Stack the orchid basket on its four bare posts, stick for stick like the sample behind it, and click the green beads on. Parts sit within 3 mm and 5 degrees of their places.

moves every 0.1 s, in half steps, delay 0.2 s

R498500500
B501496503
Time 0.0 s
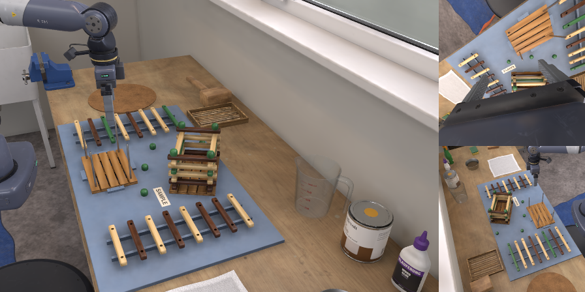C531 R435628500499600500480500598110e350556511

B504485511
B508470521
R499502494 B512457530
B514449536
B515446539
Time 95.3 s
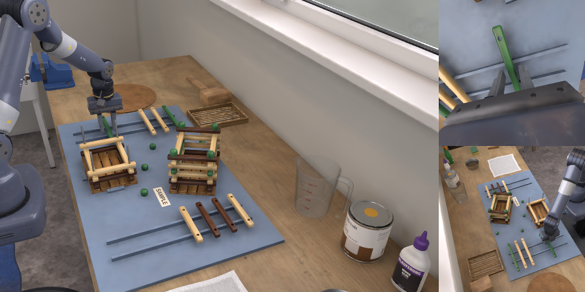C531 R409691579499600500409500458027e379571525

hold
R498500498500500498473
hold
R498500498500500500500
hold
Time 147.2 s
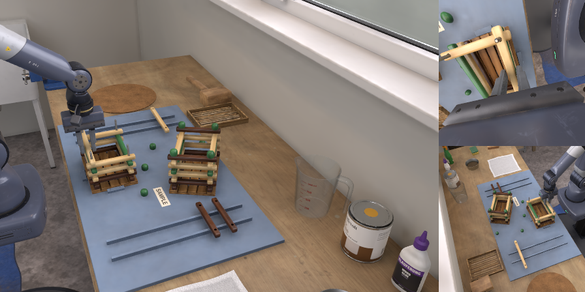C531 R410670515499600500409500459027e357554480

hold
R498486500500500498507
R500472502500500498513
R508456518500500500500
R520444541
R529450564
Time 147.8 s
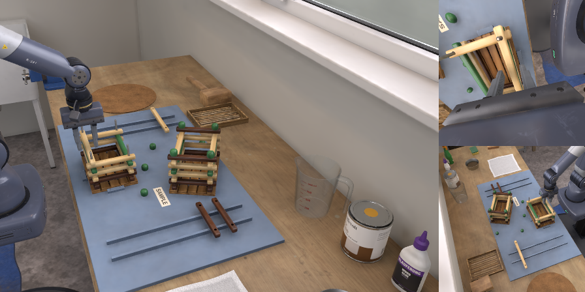C531 R412663518500600500409500459040e354554478

R538464578
R542478587
R544486591
R544494589
R544500589
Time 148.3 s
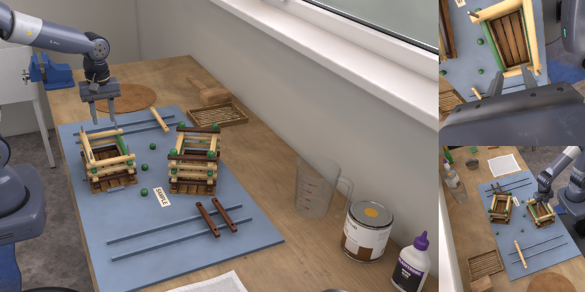C531 R424655541500600499409500459040e365555488

R544504589
R545508592
R546512590
R544516589
R542518589
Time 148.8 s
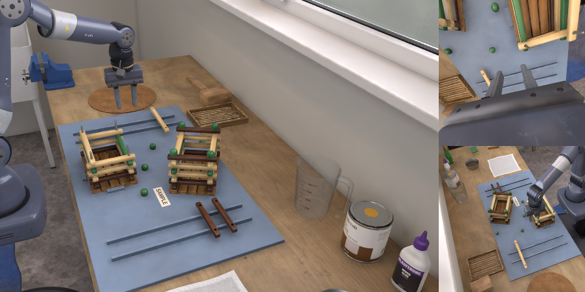C531 R435656563500600499409499459040e380562507

R544524589
R543530585
R540536580
R535544573
R530550562
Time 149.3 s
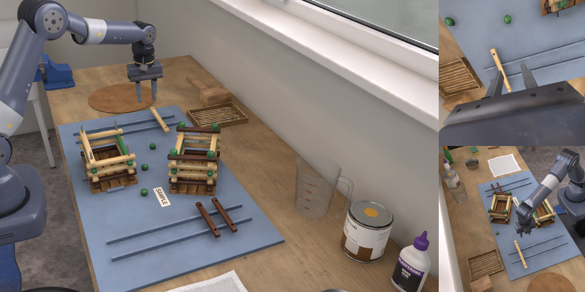C531 R448665590500600499409499459040e393578525

R520548541
R511544523
R505532507
R502520500
R500508498
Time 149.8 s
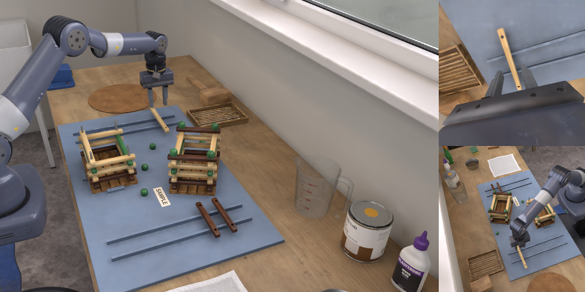C531 R453676598500600499409500459040e400590535

hold
hold
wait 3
R498512498
R499526496
R499542496
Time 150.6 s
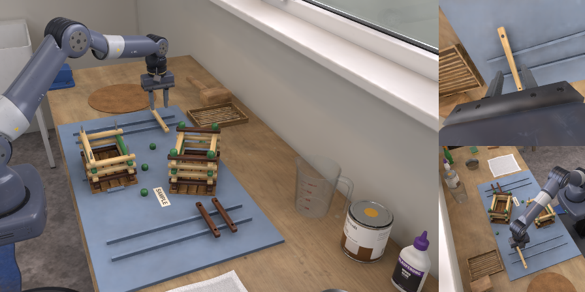C531 R453678598500600500409500459040e400591535

R499550496
R498548498
R498540498500500500487
R498528498
R498514498
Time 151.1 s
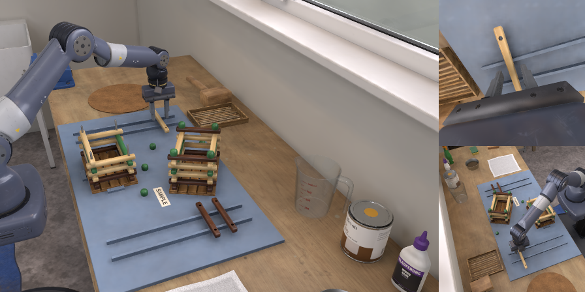C531 R453689598500600500409500459040e402595538

R498506498
hold
R498500498500500500473
hold
hold
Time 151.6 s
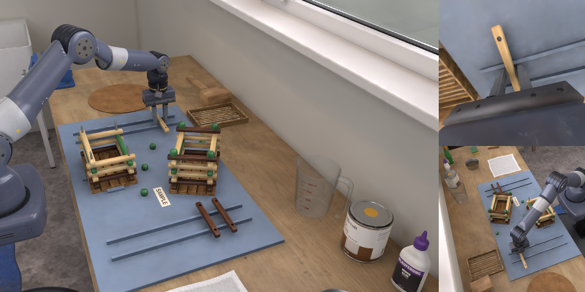C531 R453691598500600500409500459015e402596538

hold
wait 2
R497486497
R497468495
R497442487
R493422474
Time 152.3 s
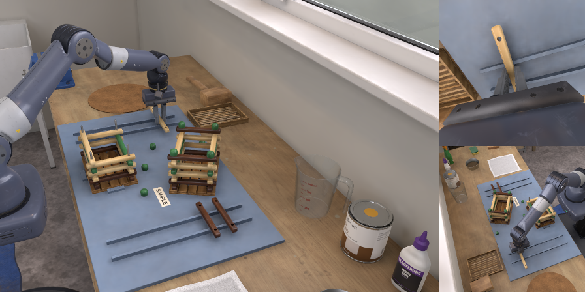C531 R453689598500600500409500459015e402595537

R487416454
R483422435
R481430418
R479444409500500500500
R478454403
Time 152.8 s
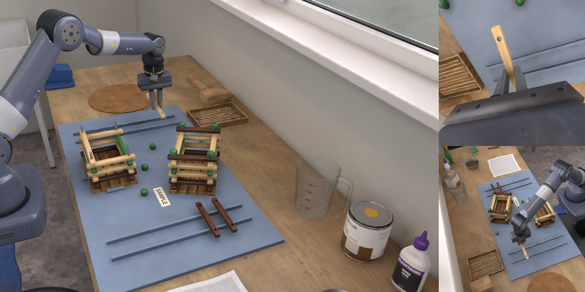C531 R450667585500600500409500459015e395578525

R477464399
R477472397
R476478392
R476486394
R474490394
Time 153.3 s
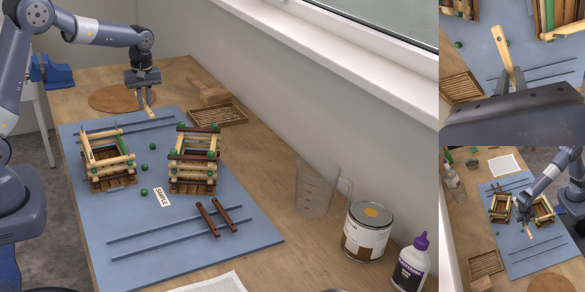C531 R445658561500600500409500459015e384563505

R475496398
R479500407
R484502425
R486504444
R490506461
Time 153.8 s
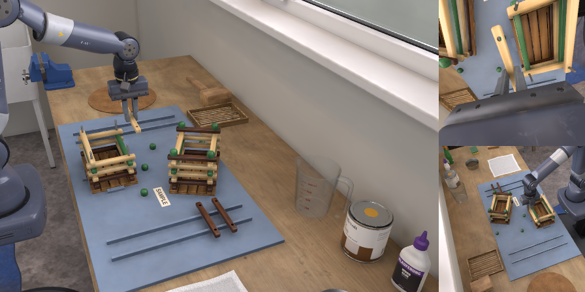C531 R439656534500600501409500459015e374557491

R493506476
R497504487
hold
hold
hold
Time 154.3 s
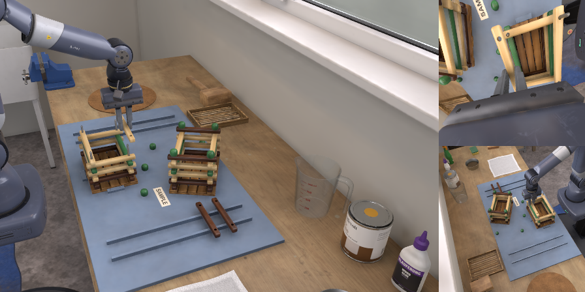C531 R437658527500600500409500459015e372556489

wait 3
R491502496
R485502493
R483504492
R485508493
R491510496
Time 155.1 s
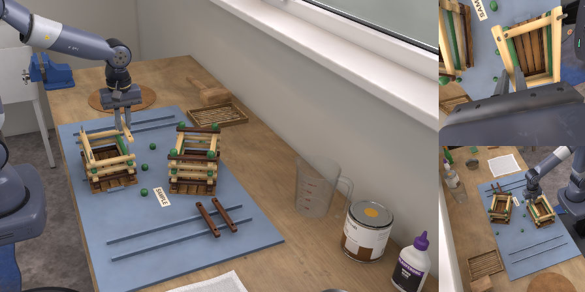C531 R435658526500600500409500459015e370556488

R497512497
R498516498
R498520498
R498526500
R498530500
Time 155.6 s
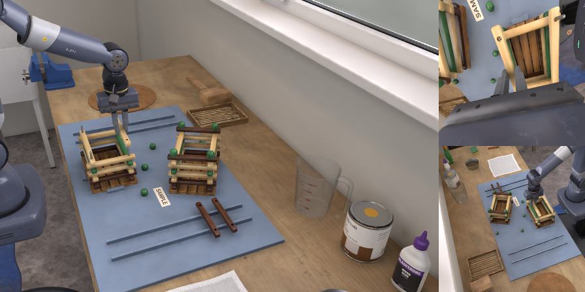C531 R434662526500600500409500459015e371556488

R498532498
R498530498
R498522500
R498514500
hold
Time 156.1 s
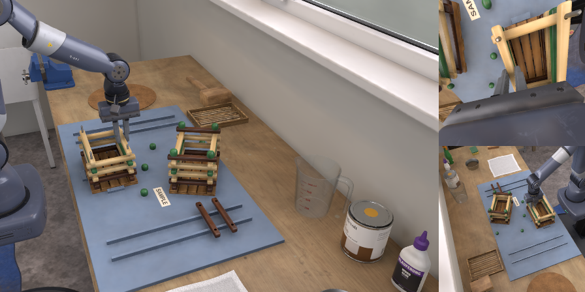C531 R434669526500600500409500459015e375557491

hold
hold
R498502498500500500512
hold
hold
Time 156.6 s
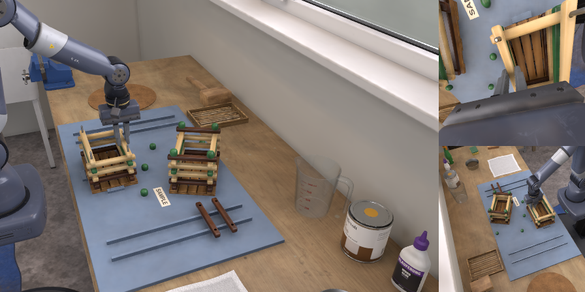C531 R434670526500600500409500459016e376557491

hold
hold
hold
R498486498500500500507
R501470496500500500513
R514452485
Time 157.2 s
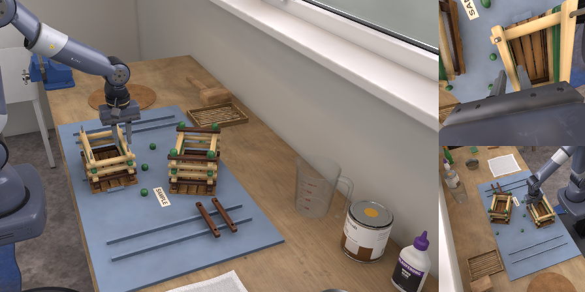C531 R434669526500600500409500459027e375557491

R530438468
R548442449
R563452438
R570468431
R571478427
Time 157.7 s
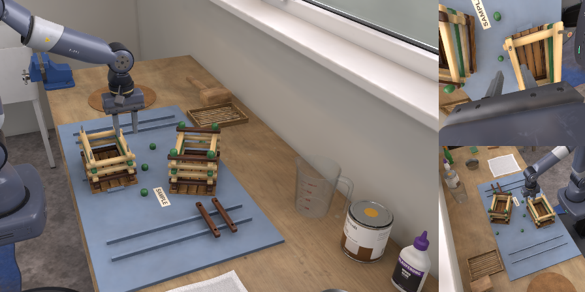C531 R442656518500600500409500459040e373556486

R574484424
R573490426
R573498426
R573504426
R573510428
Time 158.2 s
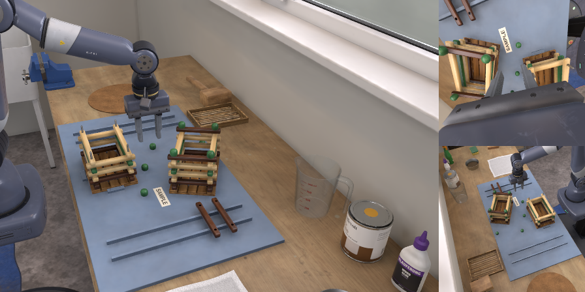C531 R465651496499600500409499459040e385560483

R573516428
R573524428
R571530429
R568540433
R565550436
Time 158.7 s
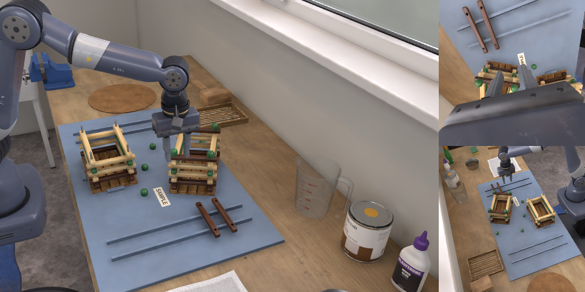C531 R485656476499600500409499459040e403568478

R555556446
R542560458
R526558473
R514550485
R504536493
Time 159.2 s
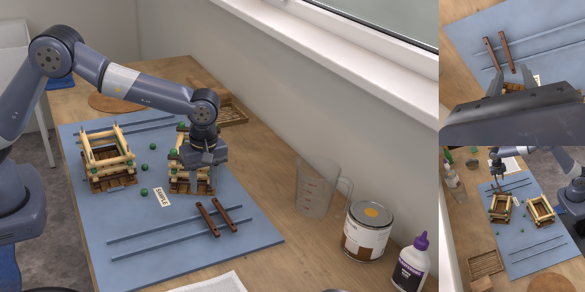C531 R498669464499600500409499459040e418581472

R498522498
R498510500
hold
hold
hold
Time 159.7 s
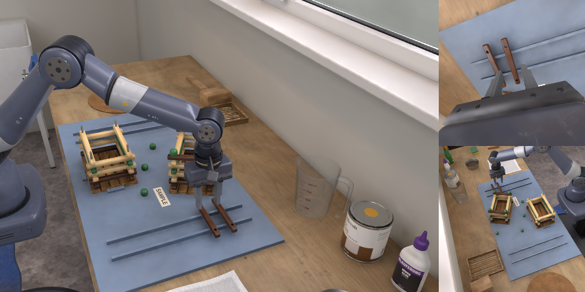C531 R500676462500600500409500459040e421583471

hold
hold
hold
R496500501
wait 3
R498512500
R498526502
R498542502
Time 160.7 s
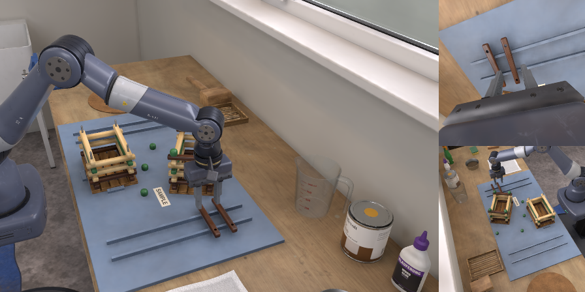C531 R499676462500600500409500459040e421583471

R498552500
R498550500
R498538500500500498487
R496526499
R496516499500500500500
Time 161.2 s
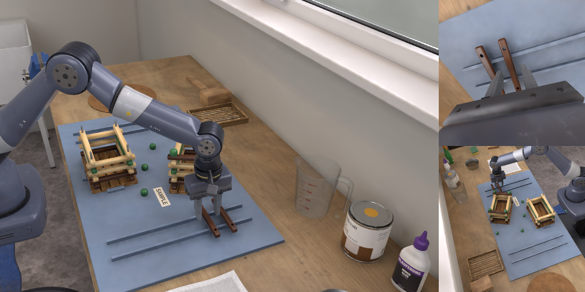C531 R499688463500600500409500459040e424588471

R498508500
hold
hold
R496500499500500500473
hold
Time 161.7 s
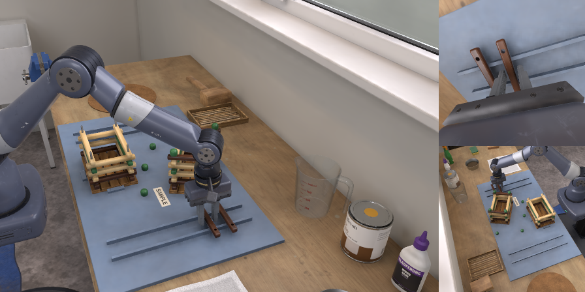C531 R499691463500600500409500459027e425588471

R498500500
hold
hold
hold
R496486499
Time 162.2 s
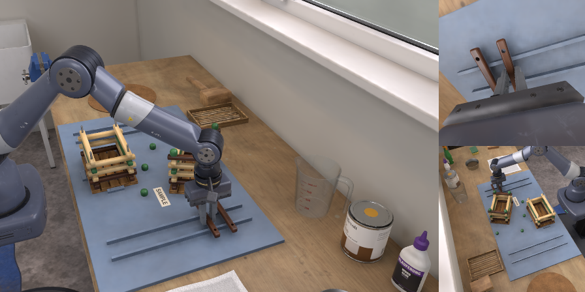C531 R499691463500600500409500459015e425588471

R496470499500504500500
R496448501500514500500
R491432504500524500500
R482424508500530500500
R473426511500534500500
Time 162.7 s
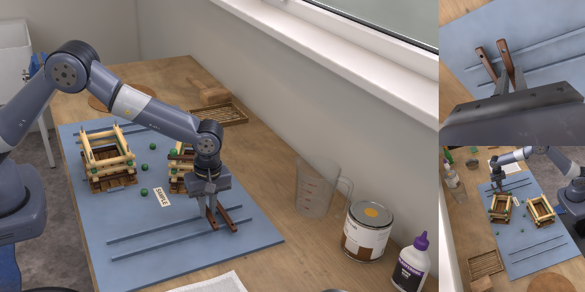C531 R499681463500600500405500468015e421584471

R466432515500536500500
R458434522500536500500
R451442526502536500500
R445448529502538500500
R438458530500538500500
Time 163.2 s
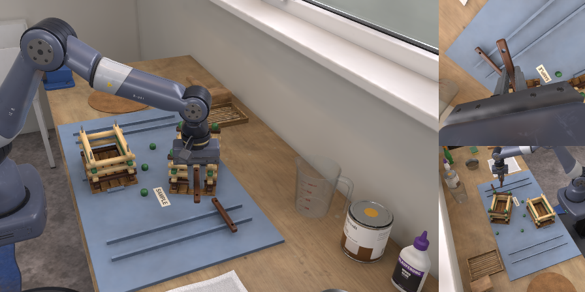C531 R488661469500600500400500505015e408572474

R435464533500536500500
R433474535502536502500
R429482536502536502500
R429490536500536500500
R426496537500536500500
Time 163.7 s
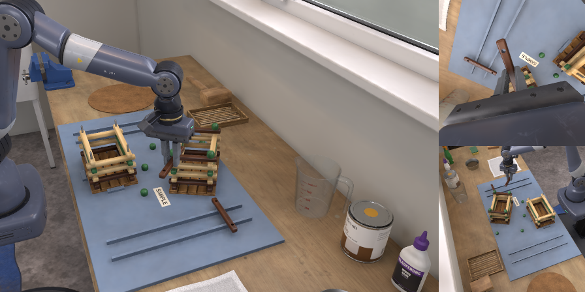C531 R471653479500600500408500539015e392562478

R426500537502536500500
R428502538502536500500
R428504538500538500500
R428506538500538502500
R426506537502536502500
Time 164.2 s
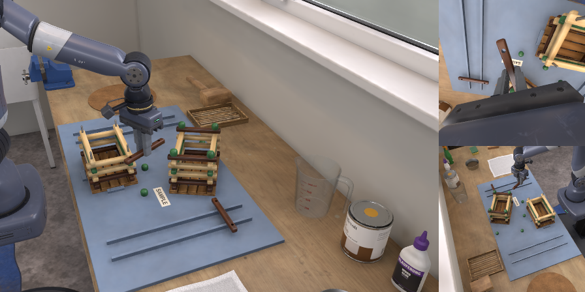C531 R451653489501600500427501568015e375556480

R429508536502536500500
R434510533502534500500
R438510530502532500500
R450510524500526500500
R461512520500518500500
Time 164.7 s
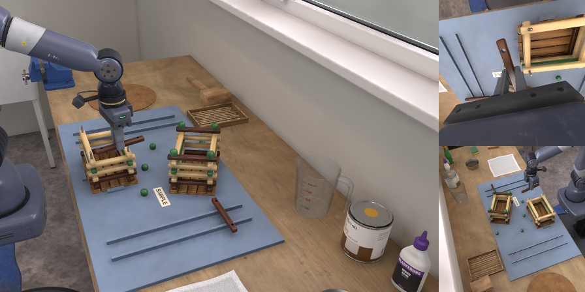C531 R435655498500600500450500587015e361554480

R472514514502512500500
R482512506502508500500
R491508502
hold
hold
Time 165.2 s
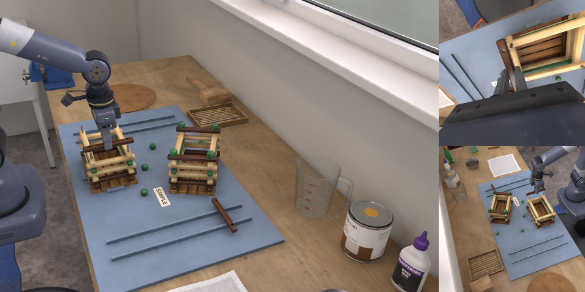C531 R429658502500600500460500592015e358554479

hold
R498500498
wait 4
R498500498
hold
hold
hold
R497502505
R495504511
R495506513
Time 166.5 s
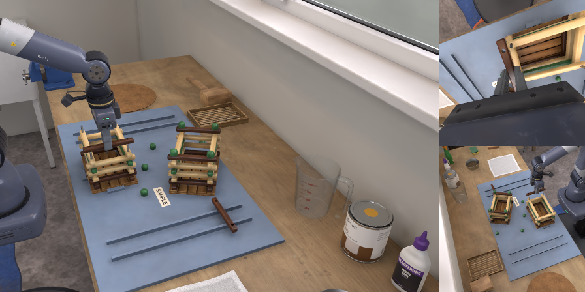C531 R429658502500600500460500591015e358554479

R494506511
R497508505
R498512500
R498516500
R498520500
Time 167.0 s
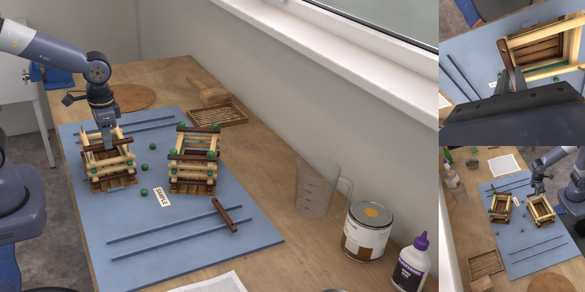C531 R428660504500600500460500591015e359554480

R498524498
R498526498
R498522498
R498516498
hold
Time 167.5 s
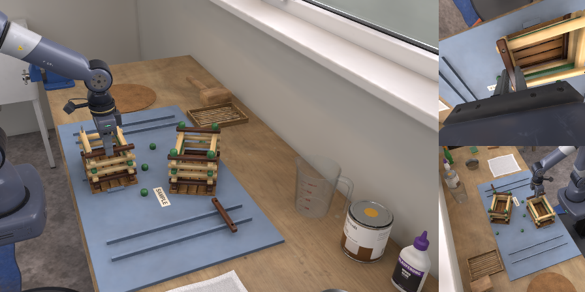C531 R428666504500600500460500591015e363554481

hold
R498502500500500500512
hold
hold
hold
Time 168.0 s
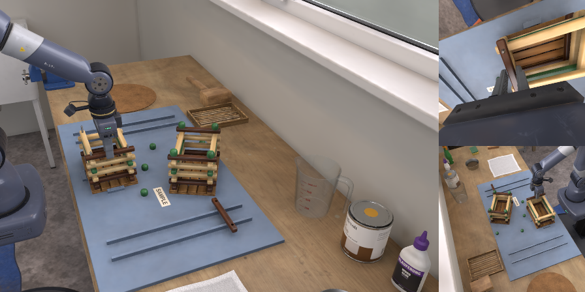C531 R428667505500600500459500591027e364554482

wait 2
R498488498500498500507
R501474496500494500513
R519464488500484500500
R541464480500474500500
R557476474500468500500
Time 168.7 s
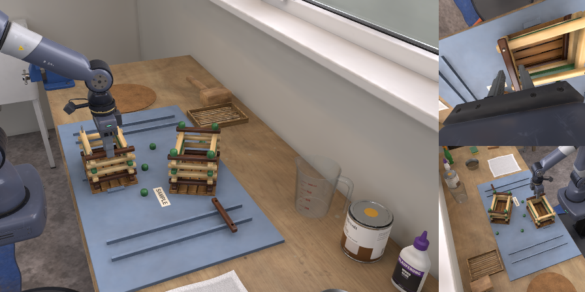C531 R430662504500600500454500589040e362554481

R564488469498464500500
R567496465498464500500
R569500466500464498500
R568502468500464498500
R568504468500464500500
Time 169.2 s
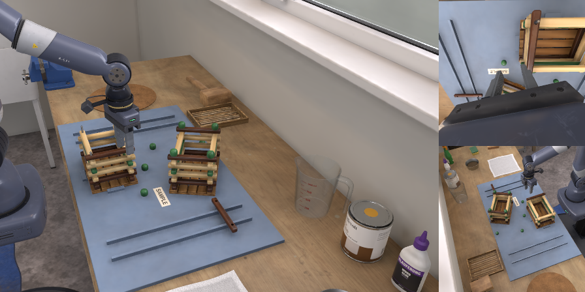C531 R446658496500600500430500572040e374556482

R568504468498464500500
R568506468498462498500
R566506469500464498500
R568508468500464498500
R569510466500464500500
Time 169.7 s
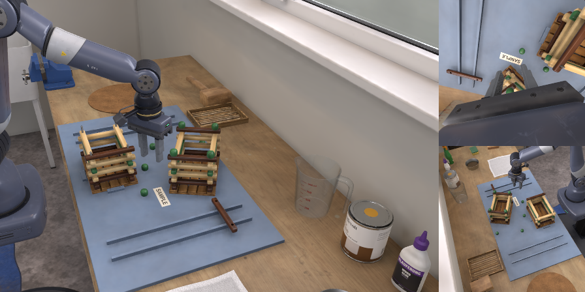C531 R467659487500600500409500541040e390561481

R566510467498464500500
R568512468498464498500
R566514469500464498500
R566516469500464500500
R566518469500464500500
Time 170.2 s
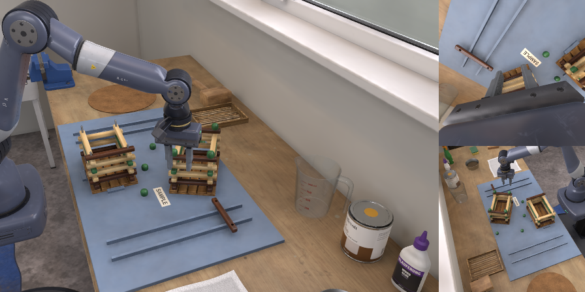C531 R484662479500600500401500511040e406570478

R566522469500464498500
R564526471500464498500
R557528474498466498500
R548530476498470498500
R536532483500476498500
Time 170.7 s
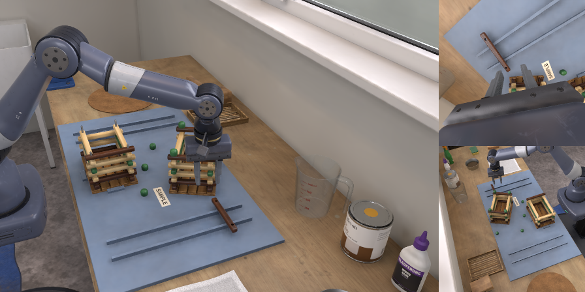C531 R504668470499600500403500474040e421584475

R525534489500480500500
R512528492500488500500
R501520496
R498512500
hold
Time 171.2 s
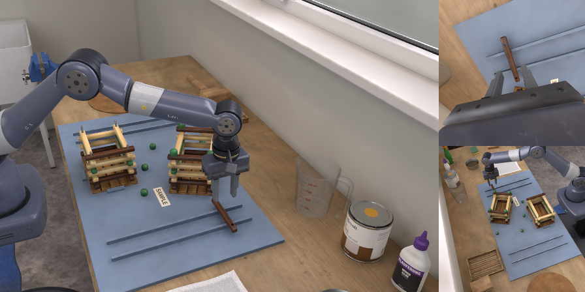C531 R510676467499600500409500460040e428592473

R498500500
hold
hold
R496500499500498500500
hold
hold
